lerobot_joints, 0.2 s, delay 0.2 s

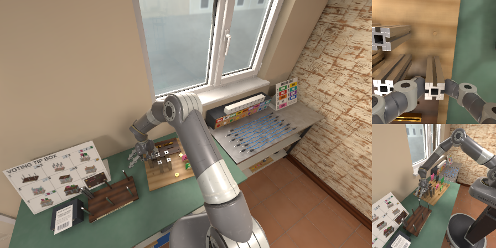R joints -14 54 22 89 -40 49 -66, 588 305 127, 0 0 -100, -20 98 0, 18, tips 0 -21 176, 30 120 161, 0 20 178, -30 120 161. Torso joints 870. Base. Camera 21 144 963, 71 -11 -70, -15 -99 0
{"j1.pos": -14.5, "j2.pos": 54.4, "j3.pos": 22.1, "j4.pos": 88.7, "j5.pos": -39.9, "j6.pos": 49.2, "j7.pos": -65.7, "grip.pos": 12, "thumb_x.pos": 0.0, "thumb_y.pos": -21.1, "thumb_z.pos": 175.6, "index_x.pos": 30.3, "index_y.pos": 120.5, "index_z.pos": 160.7, "middle_x.pos": 0.0, "middle_y.pos": 19.9, "middle_z.pos": 178.0, "ring_x.pos": -30.3, "ring_y.pos": 120.4, "ring_z.pos": 160.7, "t1.pos": 870.0, "forward.pos": 0.0, "left.pos": 0.0, "turn_left.pos": 0.0}

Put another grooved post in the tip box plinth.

{"j1.pos": -13.4, "j2.pos": 52.8, "j3.pos": 23.7, "j4.pos": 89.1, "j5.pos": -40.9, "j6.pos": 51.2, "j7.pos": -66.0, "grip.pos": 2, "thumb_x.pos": 0.0, "thumb_y.pos": -3.0, "thumb_z.pos": 168.0, "index_x.pos": 30.3, "index_y.pos": 108.2, "index_z.pos": 169.4, "middle_x.pos": 0.0, "middle_y.pos": -6.0, "middle_z.pos": 166.1, "ring_x.pos": -30.3, "ring_y.pos": 108.2, "ring_z.pos": 169.4, "t1.pos": 870.9, "forward.pos": 0.0, "left.pos": 0.0, "turn_left.pos": 0.0}
